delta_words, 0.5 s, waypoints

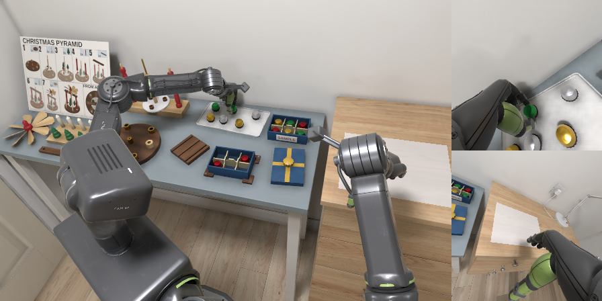R 237 620 454, 0 100 0, 72 0 70, 96, tips 15 -12 123, 21 106 124, 4 106 125, -13 107 122, -28 104 102. L -66 811 994, 1 100 2, -31 2 -95, 14, tips 15 -26 124, 15 -67 125, 7 -43 72, -10 -40 64, -22 -39 58. Base. Camera 848, -8 72 69, 99 11 0

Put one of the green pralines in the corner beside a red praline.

R right 0 tipaway 0 L right 6 up 45 near 48 cw 7 close 14t500495499i500504499m500500497r500500499l501500498 B500500500
